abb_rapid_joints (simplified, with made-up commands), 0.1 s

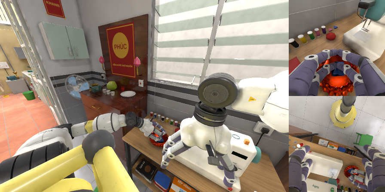R joints 112 3 -88 102 -68 88 155, 449 129 1071, 0 0 -100, -56 83 0, 202, tips 30 -117 235, 29 116 235, -29 116 235, -29 -116 235. L joints -7 65 -1 124 -118 46 -87, 679 469 831, 69 -38 -62, -49 -87 0, 0, tips 29 12 234, 29 -9 234, -29 -10 233, -29 10 233. Torso joints 600. Camera 130 70 1500, 60 69 -41, 76 -65 0
T_ROB_R: MoveAbsJ [112.2,2.5,-88.3,102.1,-67.8,87.9,155.4], v10, fine, tool0;
T_ROB_R: g_MoveTo 201.7;
T_ROB_R: Set_thumb [29.5,-116.6,234.6];
T_ROB_R: Set_index [29.5,116.4,234.7];
T_ROB_R: Set_middle [-29.5,116.4,234.7];
T_ROB_R: Set_ring [-29.5,-116.4,234.7];
T_ROB_L: MoveAbsJ [-6.7,64.5,-1.4,124.5,-118.3,45.6,-86.8], v10, fine, tool0;
T_ROB_L: g_MoveTo 0.0;
T_ROB_L: Set_thumb [29.5,11.8,233.6];
T_ROB_L: Set_index [29.5,-9.0,233.8];
T_ROB_L: Set_middle [-29.5,-10.3,233.4];
T_ROB_L: Set_ring [-29.5,10.3,233.3];
Set_torso [600.0];

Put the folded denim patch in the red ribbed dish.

T_ROB_R: MoveAbsJ [112.2,2.6,-88.3,102.1,-67.8,87.9,155.4], v10, fine, tool0;
T_ROB_L: MoveAbsJ [-6.5,65.5,-0.4,125.1,-117.1,46.2,-86.3], v100, fine, tool0;
T_ROB_L: g_MoveTo 21.9;
T_ROB_L: Set_thumb [29.5,27.8,234.6];
T_ROB_L: Set_index [29.5,-28.0,234.8];
T_ROB_L: Set_middle [-29.5,-28.3,234.4];
T_ROB_L: Set_ring [-29.5,28.3,234.3];
